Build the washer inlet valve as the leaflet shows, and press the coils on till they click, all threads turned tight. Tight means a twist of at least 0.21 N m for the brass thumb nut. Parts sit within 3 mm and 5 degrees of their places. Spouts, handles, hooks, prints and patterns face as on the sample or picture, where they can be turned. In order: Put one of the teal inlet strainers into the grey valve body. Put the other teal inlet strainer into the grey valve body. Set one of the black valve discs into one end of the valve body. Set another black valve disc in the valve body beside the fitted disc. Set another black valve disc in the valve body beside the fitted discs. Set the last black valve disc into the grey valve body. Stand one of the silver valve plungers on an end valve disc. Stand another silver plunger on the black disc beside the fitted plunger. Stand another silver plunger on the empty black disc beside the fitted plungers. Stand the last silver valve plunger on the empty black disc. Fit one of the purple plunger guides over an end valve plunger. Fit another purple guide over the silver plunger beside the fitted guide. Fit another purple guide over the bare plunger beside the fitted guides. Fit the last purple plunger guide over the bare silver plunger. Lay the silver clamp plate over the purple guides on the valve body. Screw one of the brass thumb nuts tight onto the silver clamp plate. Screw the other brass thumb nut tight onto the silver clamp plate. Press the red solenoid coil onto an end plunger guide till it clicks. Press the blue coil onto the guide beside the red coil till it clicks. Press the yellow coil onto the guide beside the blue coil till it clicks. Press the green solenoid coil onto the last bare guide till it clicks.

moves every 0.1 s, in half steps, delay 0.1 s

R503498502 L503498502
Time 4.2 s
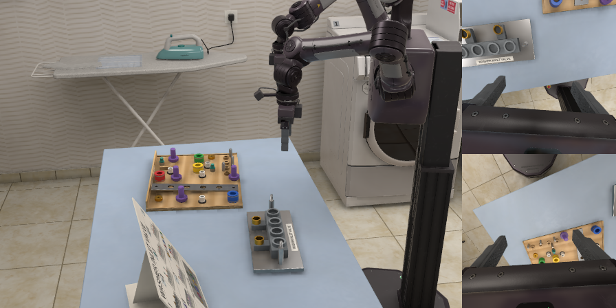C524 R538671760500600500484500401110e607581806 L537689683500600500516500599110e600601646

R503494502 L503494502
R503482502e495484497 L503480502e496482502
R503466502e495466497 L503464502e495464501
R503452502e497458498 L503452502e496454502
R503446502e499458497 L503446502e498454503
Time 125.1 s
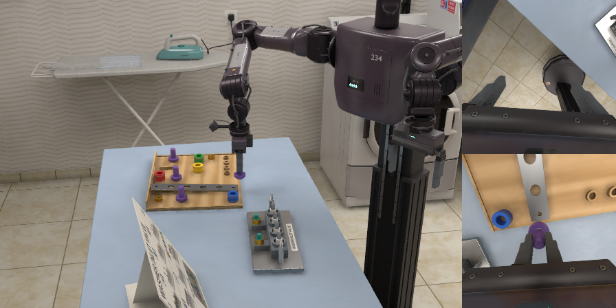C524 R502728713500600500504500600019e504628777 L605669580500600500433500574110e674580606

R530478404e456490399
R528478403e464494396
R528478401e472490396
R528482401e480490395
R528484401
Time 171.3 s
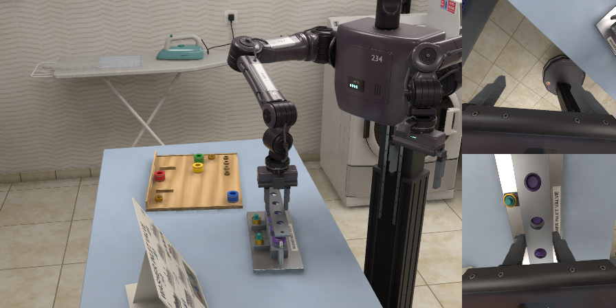C524 R527723638500600500600500505043e506623703 L605670580500600500433500574110e674581606

hold
hold
hold
R502498504500502500500
R502500506
R500504506
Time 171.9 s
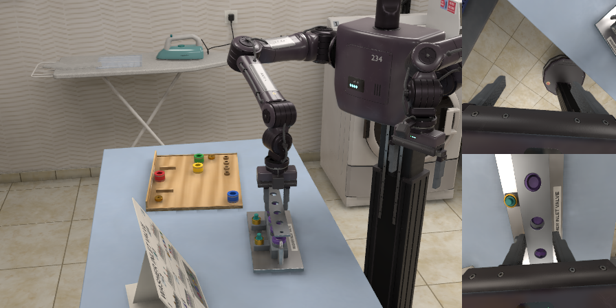C524 R527723638500600500600500504043e505624703 L605670580500600500433500574110e674581606

R500506504
R500512504
R502520504
R502526502
R500526502
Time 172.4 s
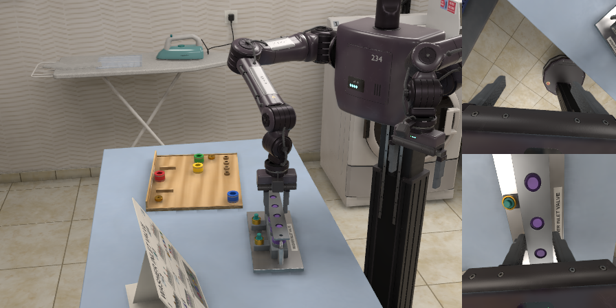C524 R527727639500600500600500504043e506627702 L605670580500600500433500574110e674581606

R500524504
R502524504
R502518504
R500512504
R500506502
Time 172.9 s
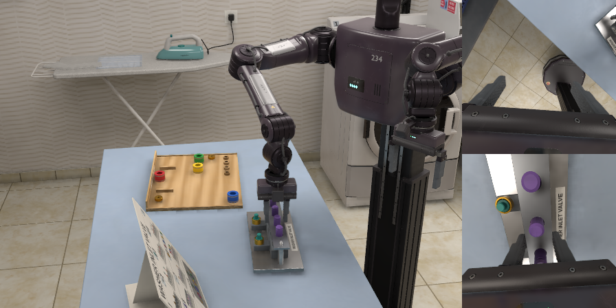C524 R527734639500600500600500504043e506630701 L605670580500600500433500574110e674581606

hold
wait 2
R500502502500500500510
R500502502500500500508
hold
hold
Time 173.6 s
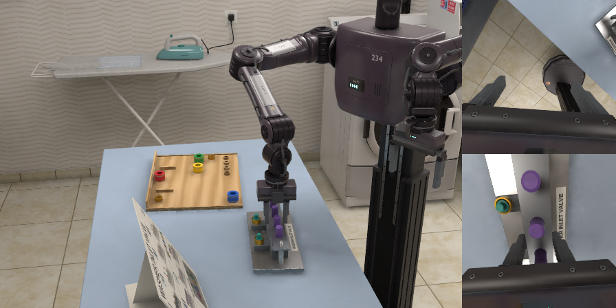C524 R526734639500600500600500504044e506630701 L605670580500600500433500574110e674581606

hold
hold
R502488504
R502472504e500478498
R500456508500498500500e494472506
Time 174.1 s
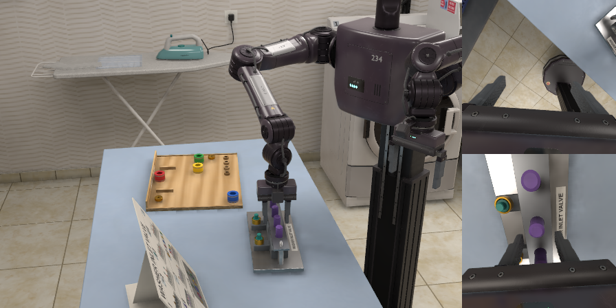C524 R527732638500600500600500504051e506628701 L605670580500600500433500574110e674581606

R495440514500494500500e491464515
R488436535500486500487
R478442565500478500500
R469456586500470500500
R464470594500466500500
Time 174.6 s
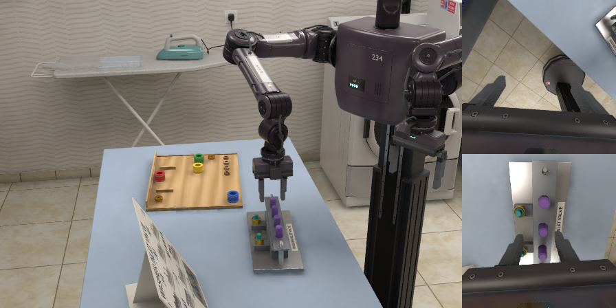C524 R522717651500600500598500520046e500618716 L605670580500600500433500574110e674580606

R466484596500466500500
R468492594500464500500e487484583
R469498590502464500500
R469500586502466500500
R469504586500466500500
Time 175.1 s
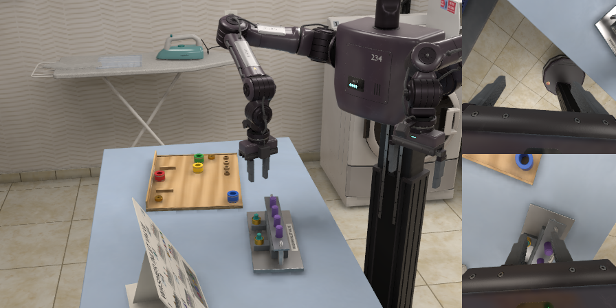C524 R513715676500600500586500552038e496614741 L605670580500600500433500574110e674581606

R471506584500464500500
R471508584502464500500e509502581
R471508580500464500500e515508579
R473510579500464500500e519526583
R473512579502464500500e523532580
